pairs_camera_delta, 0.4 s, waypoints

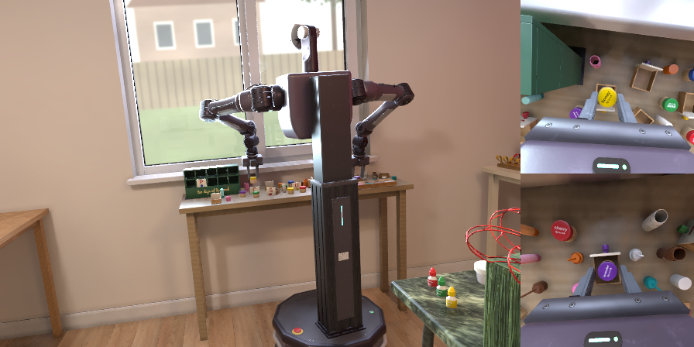R 559 13 2200, 3 91 42, 98 -10 15, 46. L -40 16 2128, 4 90 43, 99 -11 14, 34. Base. Camera 481, -7 -98 -17

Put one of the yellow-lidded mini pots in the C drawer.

R: position x=+1 y=+0 z=-1 rotation rx=+0.1 ry=+0.0 rz=+0.0 | L: position x=+0 y=+1 z=-4 rotation rx=-0.1 ry=+0.1 rz=+0.0 grip=-5 | base forward=+0 left=+0 turn_left=+0.0
